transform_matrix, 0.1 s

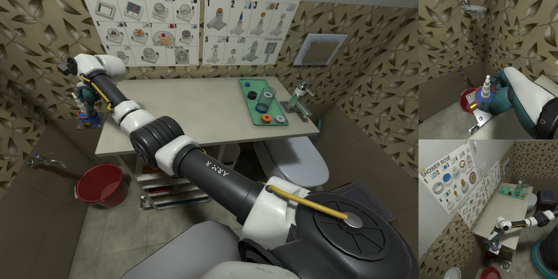R 742 65 52, -12 49 -86, 97 24 0, 26, tips 15 19 125, 15 74 125, 6 44 65, -10 43 58, -22 41 53. Base. Head -34 45. Camera 126 -47 474, 48 -39 -78, -55 -83 8
matrix: -0.211 0.970 -0.120 0.742 0.839 0.242 0.488 0.065 0.502 0.002 -0.865 0.052; gripper: 0.026; thumb: 0.015 0.019 0.125; index: 0.015 0.074 0.125; middle: 0.006 0.044 0.065; ring: -0.010 0.043 0.058; little: -0.022 0.041 0.053
base: 0.000 0.000 0.000
head: -0.594 0.787

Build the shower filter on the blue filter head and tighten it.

matrix: -0.210 0.971 -0.118 0.743 0.839 0.241 0.488 0.065 0.502 0.003 -0.865 0.049; gripper: 0.011; thumb: 0.015 0.026 0.124; index: 0.015 0.067 0.124; little: -0.021 0.041 0.052
